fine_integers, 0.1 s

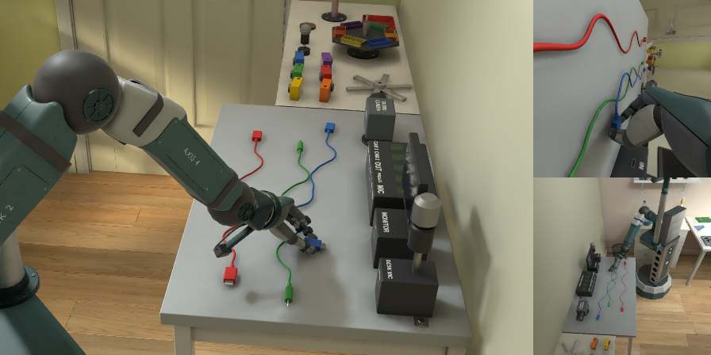R 41 683 15, 49 52 -70, -73 69 0, 7, tips 18 33 124, 15 65 126, 7 45 63. Base. Camera 749 -62 796, -63 56 -53, 65 76 3
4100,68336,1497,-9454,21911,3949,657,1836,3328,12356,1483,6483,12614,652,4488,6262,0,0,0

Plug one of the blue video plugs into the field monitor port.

4069,68362,1434,-9441,21910,3947,951,1836,3028,12356,1483,6784,12614,647,4498,6266,2,0,-4
